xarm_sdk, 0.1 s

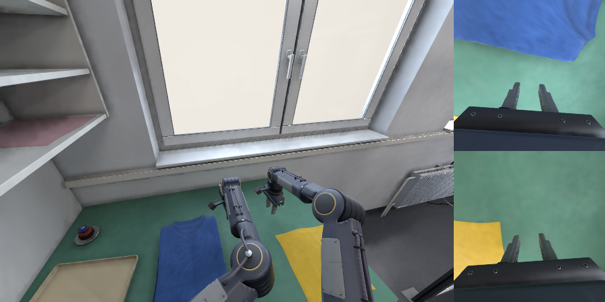R 642 -235 99, 0 0 -100, 94 33 0, 36. L 570 -24 98, 0 0 -100, 94 33 0, 36. Base. Camera 66 -1 770, 87 -1 -49, -1 -100 0
right.set_servo_cartesian([642.2, -235.2, 98.9, -179.9, 0.1, 109.5])
right.set_gripper_position(277)
left.set_servo_cartesian([570.2, -23.7, 98.0, -179.7, 0.0, 109.3])
left.set_gripper_position(277)
base.move(0.0, 0.0, 0.0)

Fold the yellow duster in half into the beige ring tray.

right.set_servo_cartesian([642.0, -236.6, 98.7, -179.9, 0.0, 109.5])
left.set_servo_cartesian([570.1, -25.0, 98.0, -179.8, -0.1, 109.3])
base.move(-29.2, -48.4, -1.6)
